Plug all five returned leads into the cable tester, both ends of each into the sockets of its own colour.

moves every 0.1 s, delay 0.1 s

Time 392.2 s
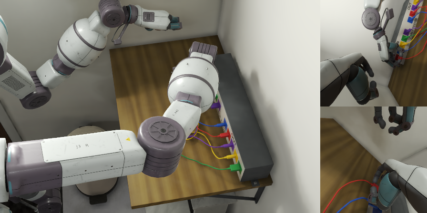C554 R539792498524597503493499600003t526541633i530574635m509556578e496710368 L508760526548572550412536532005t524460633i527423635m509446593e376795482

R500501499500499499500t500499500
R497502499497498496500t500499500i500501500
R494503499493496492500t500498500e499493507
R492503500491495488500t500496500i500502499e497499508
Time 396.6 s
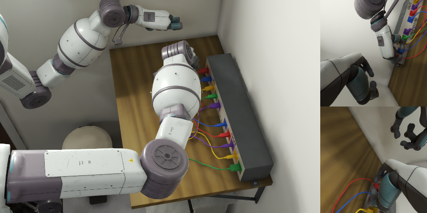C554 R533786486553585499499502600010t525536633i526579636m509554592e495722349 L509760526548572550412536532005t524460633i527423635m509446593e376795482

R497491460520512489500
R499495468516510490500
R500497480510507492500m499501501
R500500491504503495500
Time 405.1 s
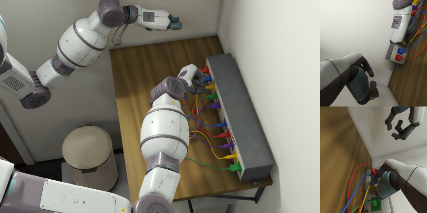C554 R539790476566575510510478597000t523548653i530568654m508550580e487741332 L508759526548572550412536532005t524460633i527423635m509446593e376795482

Rt499512496i499489495
Rt498512496i499486494
Rt498512496i499485494
Rt497513496
hold
R510500498
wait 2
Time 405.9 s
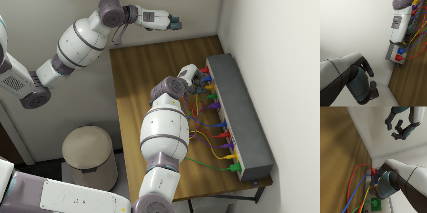C554 R539790476566575510511478597000t522548653i530568654m508550580e487741332 L508760526548572550412536532005t524460633i527423635m509446593e376795482

R508501499
R506501499
R504500499
R502500499
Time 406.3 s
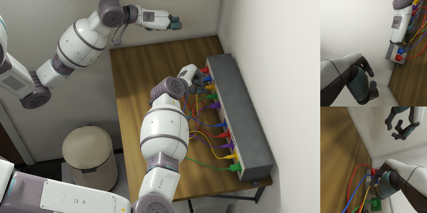C554 R539790476566575510511478597000t522548653i530568654m508550580e487742332 L508760526548572550412536532005t524460633i527423635m509446593e376795482

hold
R503500500
hold
hold
R502500500
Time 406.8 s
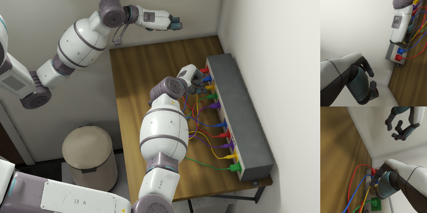C554 R538790476566575509511478597000t521548653i530567654m508550580e486742332 L508760526548572550412536532005t524460633i527423635m509446593e376795482

hold
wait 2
Rt502488500i500508500
R502500500t505489499i499508500
Rt507490499i499508500
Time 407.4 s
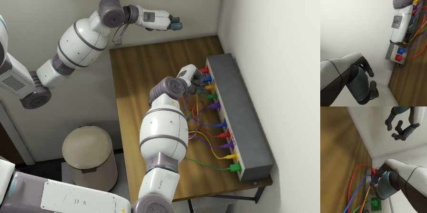C554 R539790476566574509511478597000t521544653i530569653m508550580e486742332 L508760526548572550412536532005t524460633i527423635m509446593e376795482

Rt502493500i499508500
Rt497500500i500505500
Rt496502501i501502501
Rt497504500
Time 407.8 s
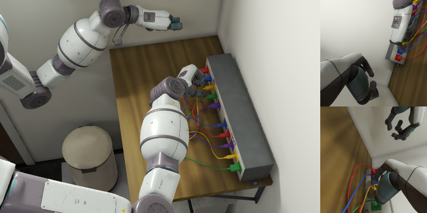C554 R539790476566574510511478597007t523536653i529578653m508550580e486742332 L509760526547572550412535532005t524460633i527423635m509446593e376795482

hold
hold
R498497499
R494494499
R489489497e502496495
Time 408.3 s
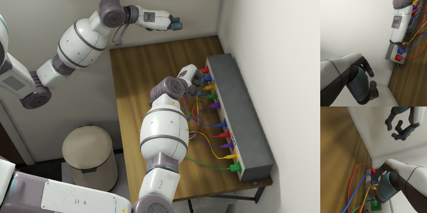C554 R539790475566574510511478597004t522539653i530577654m508550580e486742332 L509760526547572550412536532005t524460633i527423635m509446593e376795482

R484484495e503494493
R476478492e502495490
R469475491e501496489
R466477490e501498490
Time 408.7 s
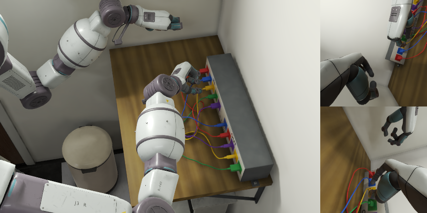C554 R532783474566574510511478597004t522539653i530577654m508550580e487740329 L509760526548572550412536532005t524460633i527423635m509446593e376795482

R468481490e500499492
R479489494e500500496
Re500499499
hold
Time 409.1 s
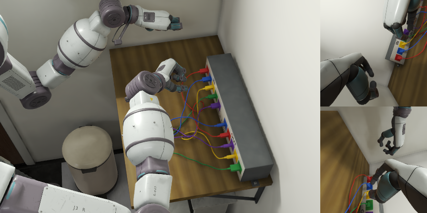C554 R519775470566574510511477597004t522539653i530577654m508550580e487740325 L508760526548572550412536532005t524460633i527423635m509446593e376795482

hold
R497495499t500486501i495517500m501504513
R492489498t500478495i492522492
R487483498t501483487i494515486
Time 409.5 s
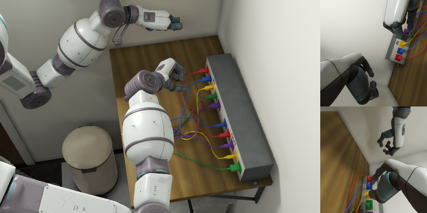C554 R519775470566574510511478597007t522537653i529580654m508550583e487740325 L509760526547572550412535532005t524460633i527423635m509446593e376795482

R485481497t502495480i498502482m500502503
R484480497t502500486i500500492e504492500
R485481497t501501492i501498494e504492501
R489486498t501503497i500501501e503494502
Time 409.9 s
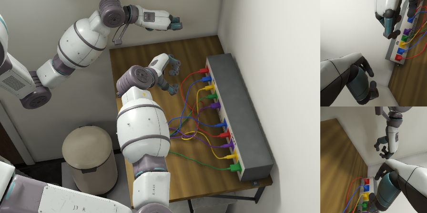C554 R513767469566574510511478597029t524524636i524593637m509554593e488738325 L508760526548572550412536532005t524460633i527423635m509446593e376795482

R493491499t500506498i500496501m500500498e502497501
R497495500t500501500i500498499m499500500e501498501
R499498500t500502501i501495497m500500499e501499501
Rt500498500i500502498m500500501
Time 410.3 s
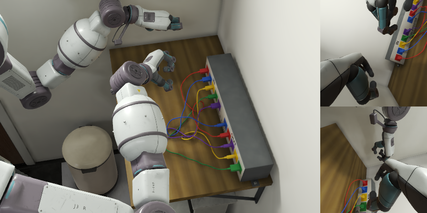C554 R510763469566574510511478597024t524528633i524591638m509554592e489736325 L508760526548572550412536532005t524460633i527423635m509446593e376795482

Rt500500499i500500499
Rt500498500i500502500
hold
hold
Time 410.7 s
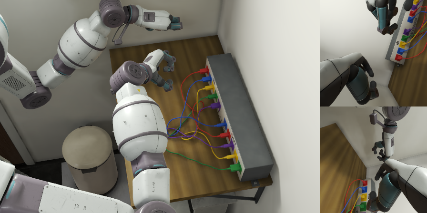C554 R510763469566574510511478597026t524526633i525591635m509554593e489736325 L508760526548572550412536532005t524460633i527423635m509446593e376795482

Rt500499500
hold
hold
hold
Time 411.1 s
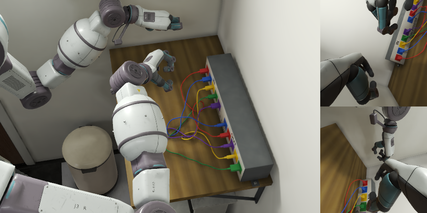C554 R510763469566574510511478597027t524525633i525591635m509554593e489736325 L508760526547572550412536532005t524460633i527423635m509446593e376795482

hold
hold
hold
hold
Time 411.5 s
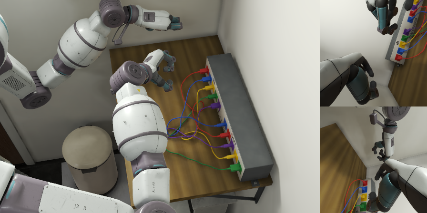C554 R510763469566574510511478597027t524525633i525591635m509554593e489736325 L508760526547572550412536532005t524460633i527423635m509446593e376795482

done
